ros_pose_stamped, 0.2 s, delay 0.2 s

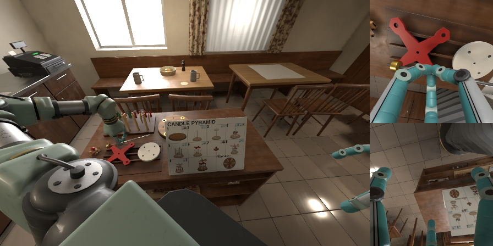R 404 -207 390, 0 0 -100, 0 100 0, 142, tips 0 -82 147, 71 41 147, -71 41 147. L 230 591 136, -4 3 -100, 99 -12 -4, 2, tips 0 8 146, 6 -2 145, -11 -6 147. Base. Head 37 42. Camera 93 48 668, 59 44 -67, 60 -80 0
right_pose: {position: {x: 0.4042, y: -0.2067, z: 0.3902}, orientation: {x: 0.000, y: -1.000, z: -0.001, w: 0.002}}
right_gripper: {position: 0.1421}
right_thumb: {thumb_x: 0.0000, thumb_y: -0.0818, thumb_z: 0.1467}
right_index: {index_x: 0.0707, index_y: 0.0408, index_z: 0.1467}
right_middle: {middle_x: -0.0707, middle_y: 0.0408, middle_z: 0.1467}
left_pose: {position: {x: 0.2304, y: 0.5909, z: 0.1355}, orientation: {x: -0.748, y: -0.663, z: 0.004, w: 0.022}}
left_gripper: {position: 0.0019}
left_thumb: {thumb_x: 0.0000, thumb_y: 0.0081, thumb_z: 0.1460}
left_index: {index_x: 0.0061, index_y: -0.0018, index_z: 0.1449}
left_middle: {middle_x: -0.0107, middle_y: -0.0062, middle_z: 0.1467}
base: {forward: 0.0000, left: 0.0000, turn_left: 0.000}
head: {pan: 0.637, tilt: 0.738}

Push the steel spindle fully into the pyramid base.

right_pose: {position: {x: 0.4031, y: -0.2070, z: 0.3905}, orientation: {x: 0.000, y: -1.000, z: -0.001, w: 0.001}}
left_pose: {position: {x: 0.2300, y: 0.5911, z: 0.1359}, orientation: {x: -0.748, y: -0.663, z: 0.004, w: 0.021}}
left_gripper: {position: 0.0000}
left_thumb: {thumb_x: -0.0010, thumb_y: -0.0002, thumb_z: 0.1417}
left_index: {index_x: -0.0049, index_y: 0.0022, index_z: 0.1379}
left_middle: {middle_x: 0.0053, middle_y: 0.0028, middle_z: 0.1367}
base: {forward: 0.0427, left: -0.0622, turn_left: 0.053}
